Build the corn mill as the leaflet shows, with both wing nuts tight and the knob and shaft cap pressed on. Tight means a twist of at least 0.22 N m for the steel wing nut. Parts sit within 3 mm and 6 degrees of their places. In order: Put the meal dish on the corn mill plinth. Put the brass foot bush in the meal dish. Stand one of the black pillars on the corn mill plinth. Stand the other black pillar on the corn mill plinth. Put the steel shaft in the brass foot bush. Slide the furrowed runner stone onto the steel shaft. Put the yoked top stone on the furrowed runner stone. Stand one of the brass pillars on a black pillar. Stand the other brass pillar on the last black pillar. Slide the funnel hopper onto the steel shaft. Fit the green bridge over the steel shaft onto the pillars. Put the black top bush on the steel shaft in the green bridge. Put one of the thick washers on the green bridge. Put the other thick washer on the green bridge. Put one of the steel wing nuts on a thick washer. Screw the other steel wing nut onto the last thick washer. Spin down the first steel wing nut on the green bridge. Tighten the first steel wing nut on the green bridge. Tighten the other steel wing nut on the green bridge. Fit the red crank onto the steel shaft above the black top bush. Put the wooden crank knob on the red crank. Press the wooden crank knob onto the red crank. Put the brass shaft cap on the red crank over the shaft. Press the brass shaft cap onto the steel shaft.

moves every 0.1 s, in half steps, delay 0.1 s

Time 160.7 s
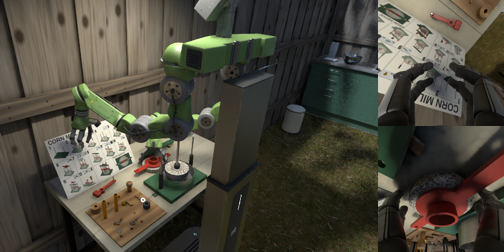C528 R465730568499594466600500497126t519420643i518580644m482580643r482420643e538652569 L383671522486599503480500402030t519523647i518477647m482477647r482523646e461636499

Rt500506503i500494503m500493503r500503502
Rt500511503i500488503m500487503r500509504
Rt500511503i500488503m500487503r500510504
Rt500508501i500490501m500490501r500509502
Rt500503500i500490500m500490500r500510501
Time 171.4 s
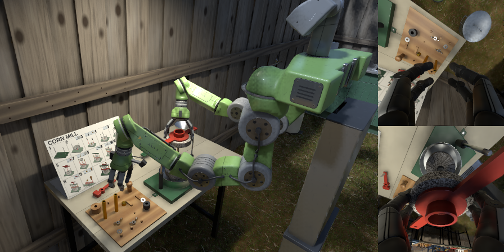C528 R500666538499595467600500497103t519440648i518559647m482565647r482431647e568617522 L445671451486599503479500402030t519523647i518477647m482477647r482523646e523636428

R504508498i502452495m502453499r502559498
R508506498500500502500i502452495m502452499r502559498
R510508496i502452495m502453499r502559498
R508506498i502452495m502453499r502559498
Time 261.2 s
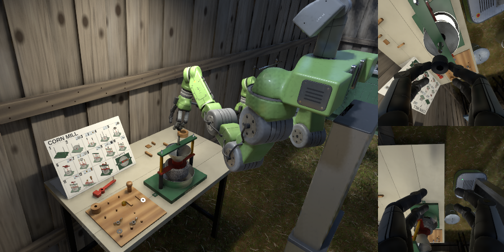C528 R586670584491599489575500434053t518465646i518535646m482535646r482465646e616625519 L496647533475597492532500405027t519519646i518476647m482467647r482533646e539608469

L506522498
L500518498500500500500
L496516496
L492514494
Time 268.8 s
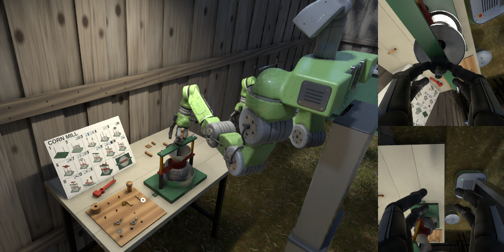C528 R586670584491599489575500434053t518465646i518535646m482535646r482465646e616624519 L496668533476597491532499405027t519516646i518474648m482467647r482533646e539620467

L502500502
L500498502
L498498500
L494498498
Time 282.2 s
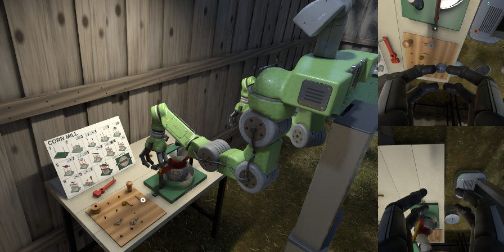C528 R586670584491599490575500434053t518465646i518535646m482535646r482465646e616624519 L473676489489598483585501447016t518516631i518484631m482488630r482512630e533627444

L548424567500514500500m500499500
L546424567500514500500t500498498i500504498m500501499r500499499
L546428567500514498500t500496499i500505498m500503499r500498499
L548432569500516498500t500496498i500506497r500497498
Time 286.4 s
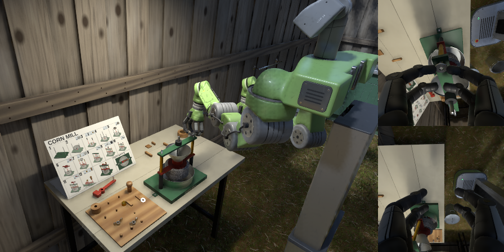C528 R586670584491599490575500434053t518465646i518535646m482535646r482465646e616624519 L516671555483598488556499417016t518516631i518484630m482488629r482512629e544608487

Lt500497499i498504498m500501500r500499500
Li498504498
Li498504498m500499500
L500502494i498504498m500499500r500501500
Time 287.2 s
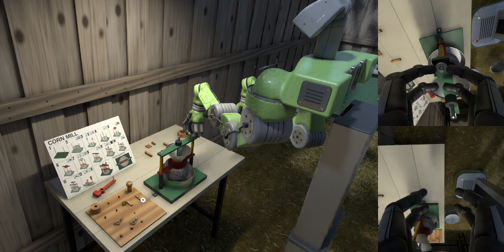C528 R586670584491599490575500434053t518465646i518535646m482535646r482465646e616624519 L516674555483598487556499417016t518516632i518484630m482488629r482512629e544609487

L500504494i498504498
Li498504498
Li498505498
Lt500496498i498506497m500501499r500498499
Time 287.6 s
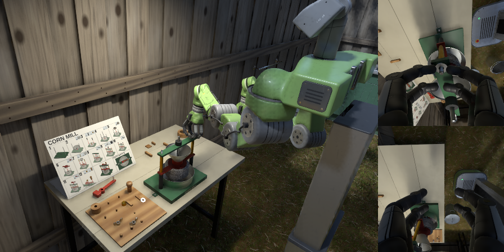C528 R586670584491599490575500434053t518465646i518535646m482535646r482465646e616624519 L516675555483598488556499417016t518516631i518484630m482488629r482511629e544610487

Lt500498499i499503499m500501500r500499500
L500500496t500499500i500500501m500500501r500501500
Lt500501500i500499500m500498500
Lt500502500i500498500m500497500r500503500
Lt500503500i500497500m500497500r500503500
Lt500504500i500496500m500496500r500504500
Lt500510501i500490500m500490501r500510501
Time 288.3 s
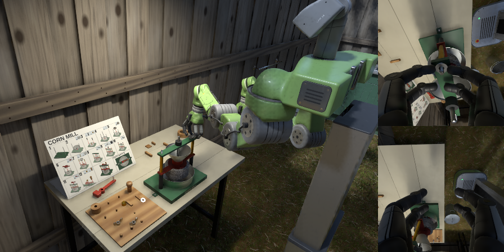C528 R586670584491599490575500434053t518465646i518535646m482535646r482465646e616624519 L515675555483598488556499417020t518518630i518482630m482486629r482514629e543610487

Lt500511502i500488500m500490501r500510501
Lt500510502i500489500m500492501r500508501
Lt500502499i500496500
Lt500498498i500502500
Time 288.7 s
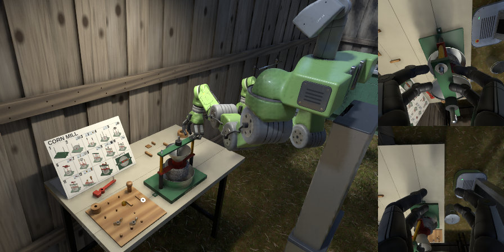C528 R586670584491599490575500434053t518465646i518535646m482535646r482465646e616624519 L515675555483598488556499417043t518529632i518471630m482476630r482524630e544610487

Lt500496499m500499501r500501501
hold
Li500502500
hold
hold
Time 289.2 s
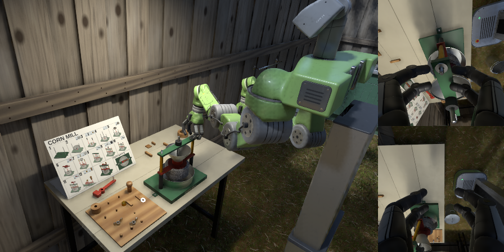C528 R586670584491599490575500434053t518465646i518535646m482535646r482465646e616624519 L515675555483598488556499417035t518526631i518474630m482475631r482525631e544610487

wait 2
L500484496
L502458494
L501444476500506500500
L499446444500512502500
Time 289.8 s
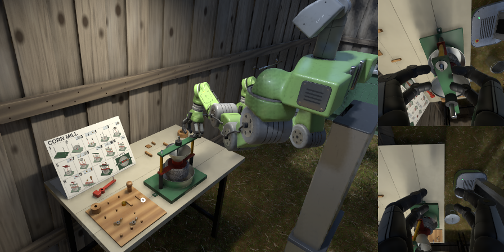C528 R586670584491599489575500434053t518465646i518535646m482535646r482465646e616624519 L515671555483598488556499417035t518526631i518475630m482475631r482525631e544608487

L496456416498518502500
Re498498504 L494466398498522502500e510546416
L490476392498524502500
L482482392496526504500
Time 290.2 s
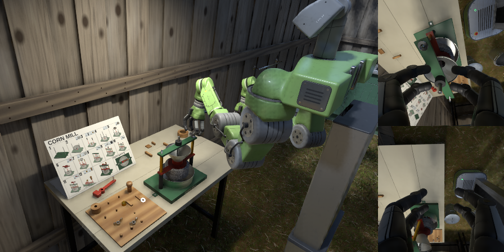C528 R586670584491599489575500434053t518465646i518535646m482535646r482465646e616624519 L515661540480598491544501410035t518526631i518475630m482475631r482525631e546615471

L470486397494526504500e504516418
Re498508504 L456490403496526502500e500508422
Re498508504 L444492407496526502500e494520430
L434496411496526504500
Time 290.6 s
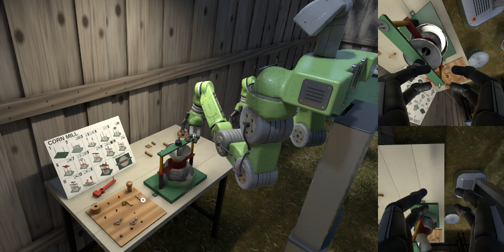C528 R586670584491599489575500434053t518465646i518535646m482535646r482465646e616624519 L509658518476597495526502403035t518526631i518475630m482475631r482525631e547621452

L428496416496524504500
L426500418496524504500
L426502420498524504500
L424502422498526504500
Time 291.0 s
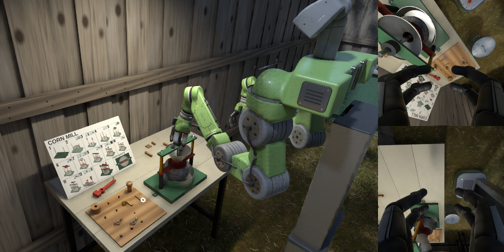C528 R586670584491599489575500434053t518465646i518535646m482535646r482465646e616624519 L494657501473596499507501400035t518526631i518475630m482475631r482525631e546628440

L424514428498528504500
L425532438498530504500
L431556454498530504500
L443578477500530506500
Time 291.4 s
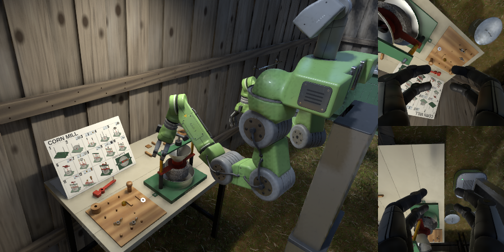C528 R586670584491599489575500434053t518465646i518535646m482535646r482465646e616624519 L478661486471596504486500401035t518526631i518475630m482475631r482525631e543635433

L458592501500530506500
L468598515500528506500
L477598523500526506500
L479600522502524506500
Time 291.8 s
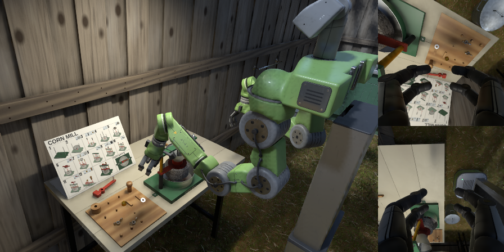C528 R586670584491599490575500434053t518465646i518535646m482535646r482465646e616624519 L467680485471595510464499407035t518526631i518475630m482475631r482525631e541644431

L477600523502524506500
L477600523502524506500
L477600525502526506500
L477598525502524504500
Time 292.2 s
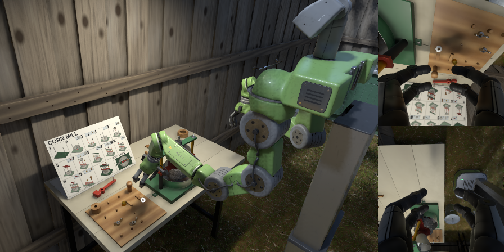C528 R586670584491599490575500434053t518465646i518535646m482535646r482465646e616624519 L462701490470594516448498415035t518526631i518475630m482475631r482525631e539650431

L480582520502520504500
L488560514502516504500
L494536508500510504500
L500514502
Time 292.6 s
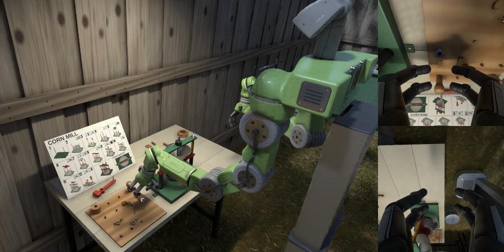C528 R586670584491599490575500434053t518465646i518535646m482535646r482465646e616624519 L457719495471594521435497424035t518526631i518475630m482475631r482525631e535652434

hold
L504500498502500500500
hold
hold
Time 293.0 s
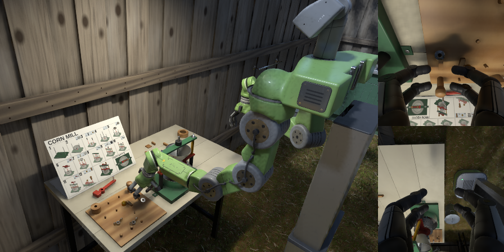C528 R586670584491599490575500434053t518465646i518535646m482535646r482465646e616624519 L457721495471593521434497425035t518526631i518475630m482475631r482525631e535653434

L500498500
hold
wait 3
L502500500
hold
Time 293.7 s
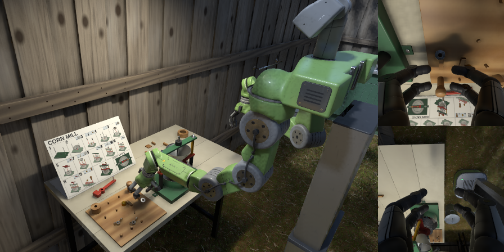C528 R586670584491599490575500434053t518465646i518535646m482535646r482465646e616624519 L457721495471593522434497425035t518526631i518475630m482475631r482525631e535653434

L502498500
hold
hold
L500516498
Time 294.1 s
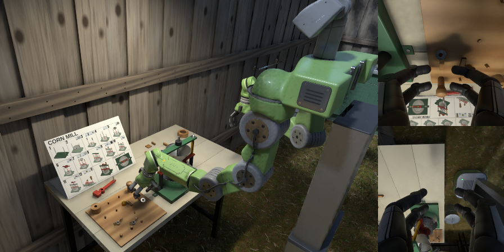C528 R586670584491599490575500434053t518465646i518535646m482535646r482465646e616624519 L457721496471593522434497425035t518526631i518475630m482475631r482525631e535653434

L500532496
L502538496
L502532498500498500500
L502526498
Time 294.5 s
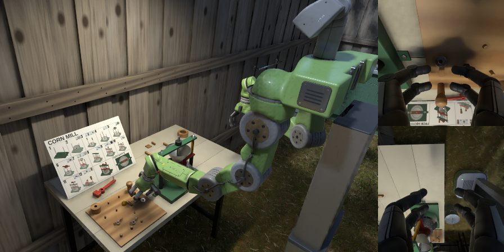C528 R586670584491599490575500434053t518465646i518535646m482535646r482465646e616624519 L457727496471593521434497425035t518526631i518475630m482475631r482525631e535653435

L502520498500500500500
hold
L502502498
hold
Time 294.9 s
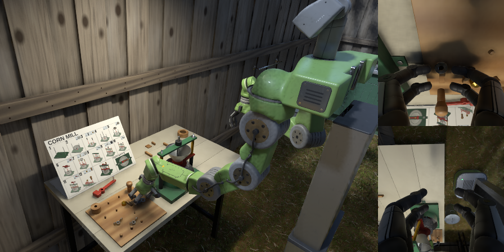C528 R586670584491599490575500434053t518465646i518535646m482535646r482465646e616624519 L457731496471593521435497424035t518526631i518475630m482475631r482525631e534654435

hold
Lt500497500i500502501m500503500r500497500
L500498498t500492500i500508501m500509500r500491500
Lt500496499i500503500m500503499r500497499
Li500504498m500504498r500496498
Li500503500m500502500r500498500
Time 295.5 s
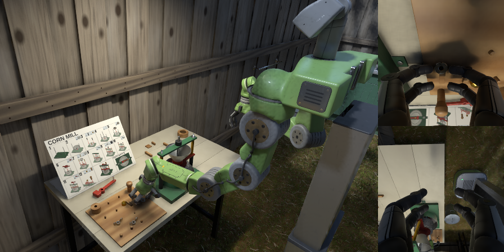C528 R586670584491599490575500434053t518465646i518535646m482535646r482465646e616624519 L457731496471593521435497424025t518520631i518479631m482480631r482520631e534654435

Lt500498500i500505500m500504500r500496500
Lt500497501m500504501r500496501
Lt500496500i500505500m500504500r500496500
Lt500496500i500503500
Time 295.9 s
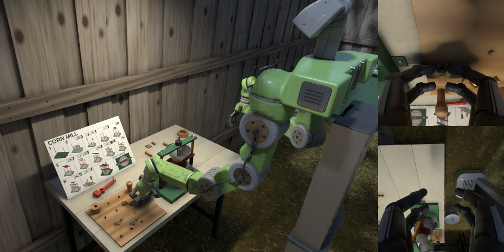C528 R586670584491599490575500434053t518465646i518535646m482535646r482465646e616624519 L457731496471593521435497424020t518519631i518483631m482484630r482516630e534654435

Lt500499499i500503499m500502499r500498499
Lt500498498i500505497m500504498r500496498
Lr500497498
Lt500496498i500506497m500505498r500496498
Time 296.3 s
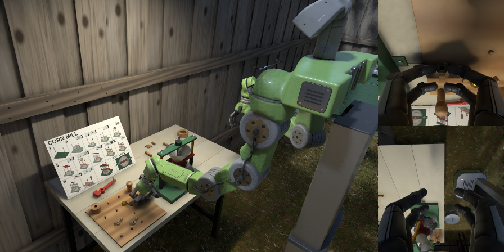C528 R586670584491599490575500434053t518465646i518535646m482535646r482465646e616624519 L457731496471593521435497424018t518518630i518484630m482487629r482513629e534654435

Lt500495499i500507498r500496499
Lt500494498i500508497m500504499r500496499
Lt500493498i500509497m500504499r500496499
Lt500493496i500511495m500504498r500496498
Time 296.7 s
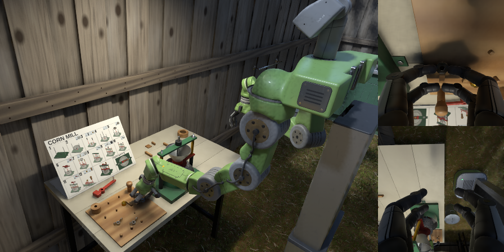C528 R586670584491599490575500434053t518465646i518535646m482535646r482465646e616624519 L457731496471593521435497424018t518518631i518484631m482492628r482509628e534654435

Lt500493497i500510496m500502499r500498499
L500498498t500495497i500508496m500499500r500501500
L500488498t500496498i500506498m500497502r500503502
L500478498i500505498m500496502r500503502
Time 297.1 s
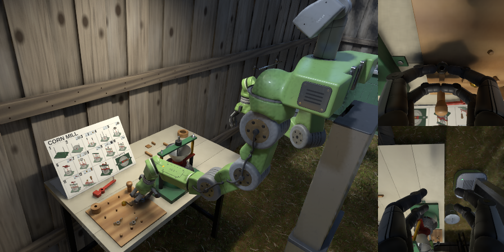C528 R586670584491599490575500434053t518465646i518535646m482535646r482465646e616624519 L457731495471593521435497424017t518518631i518485631m482493627r482508627e534654435

L500476500t501497498i500504498r500503502
L502480498i500504498m500497501r500503501
L502488498t500498499i500503499
Lt500497500i500504499m500499501r500501501
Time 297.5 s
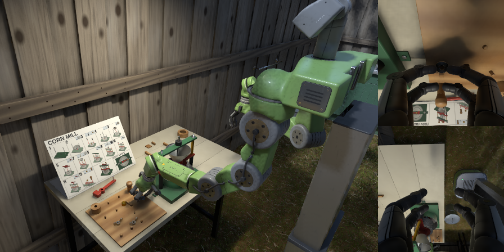C528 R586670584491599490575500434053t518465646i518535646m482535646r482465646e616624519 L457726495471593521435497424016t519517630i518485631m482489629r482511629e535653435

Lm500501500r500499500
Lt500496499i500506498m500502500r500498500
L500494498500498498500t500497498i500505498
L502470500500488496500m500500501r500499500
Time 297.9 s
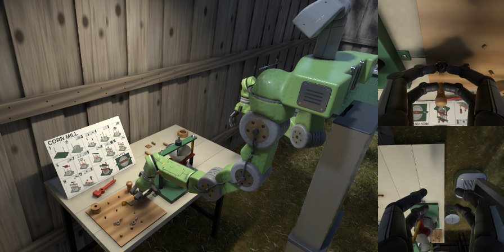C528 R586670584491599490575500434053t518465646i518535646m482535646r482465646e616624519 L457726495471593521435497424016t519517632i518485632m482490629r482511629e535653435

L504442502500474492500i500504498r500501500
L506418504498462488500t500498499
L504402504498454486500m500499500
L504396504498450486500r500501501
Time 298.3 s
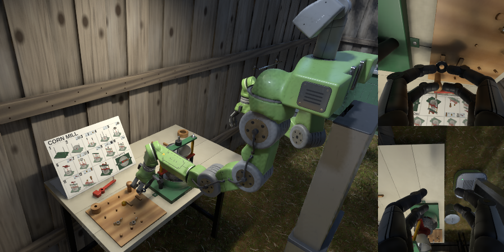C528 R586670584491599490575500434053t518465646i518535646m482535646r482465646e616624519 L458713496473595515452500412016t519517631i518485632m482490630r482511629e534650436

L504394504498450484500i500503499
L504392506498450484500m500499500
L506394506496450484500
L510396508498450484500
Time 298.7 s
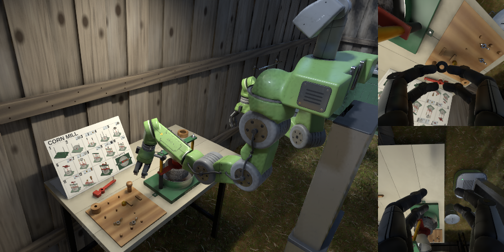C528 R586670584491599490575500434053t518465646i518535646m482535646r482465646e616624519 L459690497480598505488502401016t519517631i518485632m482489630r482512630e529641442

L516404512500450484500
L526412519500450482500
L537422529502450484500
L551438541504450486500
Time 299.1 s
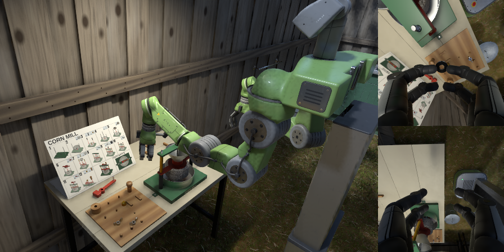C528 R586670584491599490575500434053t518465646i518535646m482535646r482465646e616624519 L463671501490600499524502403016t519517631i518485632m482488630r482512630e524627448

L561454547506454486500e507454524
L555470539506464488500e506472518
L539482525504476492500
L518490512502488496500
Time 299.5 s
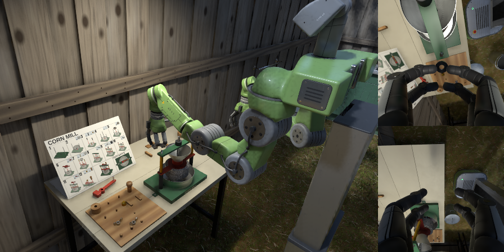C528 R586670584491599490575500434053t518465646i518535646m482535646r482465646e616624519 L475662510498600501553502415016t519517631i518485632m482488630r482512630e526617452

L506496502
hold
hold
hold
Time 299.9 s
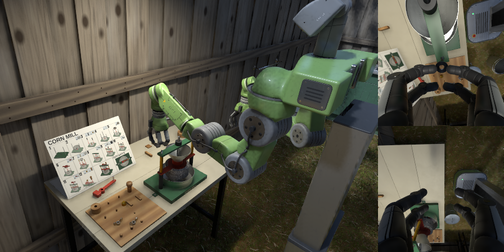C528 R586670584491599490575500434053t518465646i518535646m482535646r482465646e616624519 L476662511499600502555502417016t519517631i518485632m482488630r482512630e526616453

L504514498
L506528500
L506530500
L506524498
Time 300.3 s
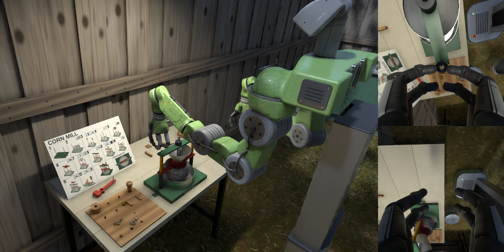C528 R586670584491599490575500434053t518465646i518535646m482535646r482465646e616624519 L477666511499600502555502417016t519517631i518485632m482488630r482512630e527618453

L502520496
L498518494
L496516494
L496514494
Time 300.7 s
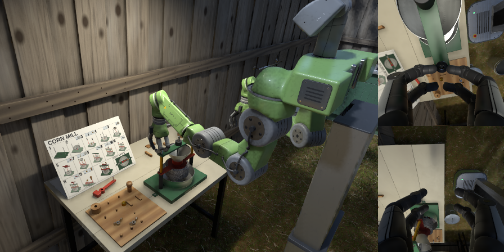C528 R586670584491599490575500434053t518465646i518535646m482535646r482465646e616624519 L477670511499600502555502417016t519517631i518485632m482488630r482512630e527621452

L498508496
L502504498
hold
hold
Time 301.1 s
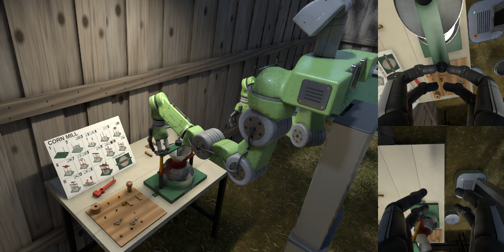C528 R586670584491599490575500434053t518465646i518535646m482535646r482465646e616624519 L476672511500600502555502417016t519517631i518485632m482488630r482512630e527622452

hold
L500504498
L500512498
L500514498
L502512498
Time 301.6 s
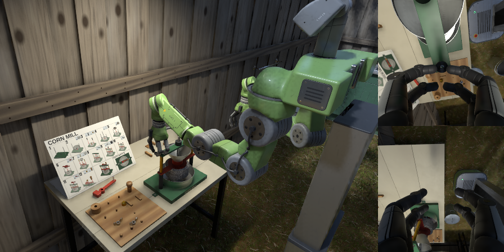C528 R586670584491599490575500434053t518465646i518535646m482535646r482465646e616624519 L476674511499600502555502417016t519517631i518485632m482488630r482512630e527623452

L502506498
hold
hold
Lt500499500i500502499
Lt500500501i500501500
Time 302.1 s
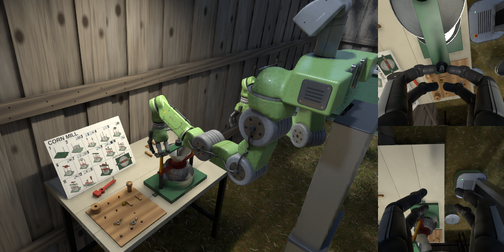C528 R586670584491599490575500434053t518465646i518535646m482535646r482465646e616624519 L476675511499600502555502417016t519517631i518485632m482488630r482512630e527623452

Lt500501500i500499500m500499500r500501500
Lt500502500i500498500m500498500r500502500
Lt500503499i500497500m500497500r500503500
Lt500507499i500493499m500491500r500510500
Li500492499m500490500r500511500
Lm500491500
Lt500501500
